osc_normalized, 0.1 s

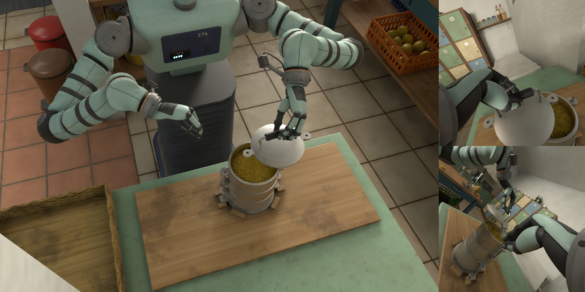R 496 -74 1059, 35 45 -82, 50 65 57, 0, tips 13 32 104, 18 42 105, 4 43 105. L 580 107 1096, 26 -47 -84, -97 -13 -22, 12, tips 13 -24 104, 18 -48 106, 3 -50 105. Base. Camera 1018 -171 1752, -55 16 -82, 28 96 0

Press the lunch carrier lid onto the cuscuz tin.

[0.000, -0.004, 0.000, 0.000, 0.000, 0.000, 1.00, 0.000, 0.006, -0.001, 0.000, 0.000, 0.000, 0.000, 0.000, 0.000, 0.008, -0.101, -0.017, 0.000, 0.000, 0.000, 1.00, 0.000, 0.000, 0.000, 0.000, 0.000, 0.000, 0.000, 0.000, 0.000, 0.000, 0.000, 0.000]
